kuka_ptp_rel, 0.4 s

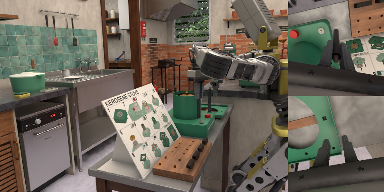R joints 117 82 -121 122 -89 85 40, 343 -349 868, 0 0 -100, -1 -100 0, 26. L joints 109 64 -89 132 108 -98 45, 311 222 972, 0 1 -100, 41 91 1, 15. Torso joints 333. Base. Camera 35 1324 1207, 44 -87 -20, -90 -44 -4

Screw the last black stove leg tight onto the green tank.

R: PTP_REL {A1 -0.01, A2 -0.07, A3 0.00, A4 0.04, A5 -0.02, A6 -0.01, A7 0.11}
L: PTP_REL {A1 0.91, A2 -10.42, A3 -2.54, A4 -0.69, A5 -0.03, A6 4.83, A7 21.65}
L: GRIP(0.0)
